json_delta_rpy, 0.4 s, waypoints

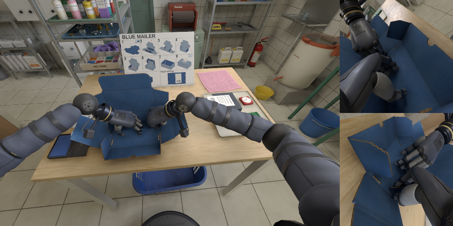R 518 21 20, 36 4 -93, -7 100 1, 0, tips 17 39 124, 21 52 126, 5 51 125, -12 50 121, -28 49 109. L 485 139 20, 9 0 -100, -5 100 0, 53, tips 16 -12 124, 21 -81 126, 4 -78 125, -12 -78 122, -28 -80 109. Base. Camera 124 -7 535, 67 -5 -74, -8 -100 0

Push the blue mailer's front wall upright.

{"right": {"position": {"x": 5.2, "y": -2.9, "z": -11.0}, "rotation": {"roll": -0.7, "pitch": 0.5, "yaw": -0.3}, "thumb": {"thumb_x": 0.0, "thumb_y": 16.0, "thumb_z": -6.0}, "index": {"index_x": -0.8, "index_y": -11.2, "index_z": -4.6}, "middle": {"middle_x": 0.2, "middle_y": -3.1, "middle_z": -1.0}, "ring": {"ring_x": 0.0, "ring_y": -2.0, "ring_z": -1.0}, "little": {"little_x": 0.6, "little_y": -0.5, "little_z": -0.1}}, "left": {"position": {"x": -14.1, "y": -6.8, "z": 43.9}, "rotation": {"roll": -0.2, "pitch": 1.8, "yaw": 10.0}, "grip": 0.51, "thumb": {"thumb_x": -0.7, "thumb_y": -2.7, "thumb_z": -0.1}, "index": {"index_x": 0.1, "index_y": 1.7, "index_z": -0.2}, "middle": {"middle_x": 0.0, "middle_y": -0.8, "middle_z": 0.0}, "ring": {"ring_x": 0.0, "ring_y": -0.9, "ring_z": 0.0}, "little": {"little_x": 0.0, "little_y": -0.9, "little_z": 0.0}}}
